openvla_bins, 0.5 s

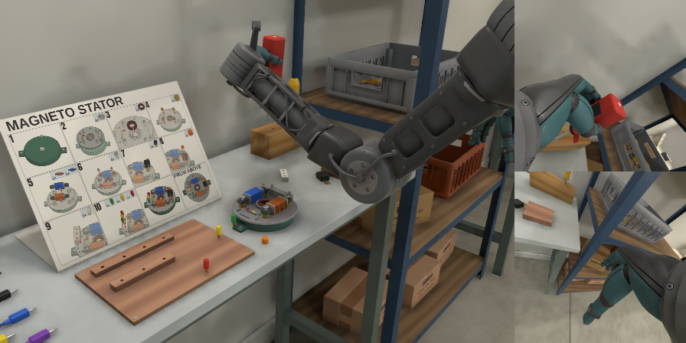R 540 -53 1150, 0 91 41, -27 -39 88, 96, tips 15 -12 123, 21 106 124, 4 106 125, -13 107 122. L 35 -287 1217, 71 -16 69, 70 24 -67, 34, tips -1 -22 122, 21 -70 126, 4 -73 126, -12 -75 122. Base. Camera 529, 1 -91 -41

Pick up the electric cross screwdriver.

128 128 128 128 128 128 255 128 128 128 128 128 128 128 128 128 128 128 128 118 165 47 127 137 129 52 128 128 128 128 128 128 128 128 128 128 128 128 128 128 128
